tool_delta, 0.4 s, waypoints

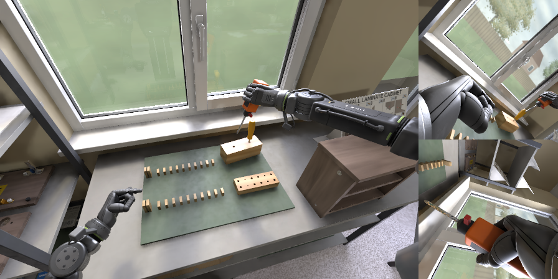R 150 322 584, -22 38 90, -95 -27 -12, 24, tips 11 16 105, 17 60 107, 3 46 101, -11 45 97, -23 59 92. L -209 468 286, 89 0 46, 46 0 -89, 0, tips 18 -37 68, 14 -40 105, 5 -36 62, -8 -34 56, -19 -32 50. Base. Head -14 42. Camera 1406, 0 67 74, 100 0 0

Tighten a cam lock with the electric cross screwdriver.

R579512576508492464485t498522497i500485497m502489493r502490495l502498500 L500500500500500500500t500500500i500500500m500500500r500500500l500500500 B500500500 E500500
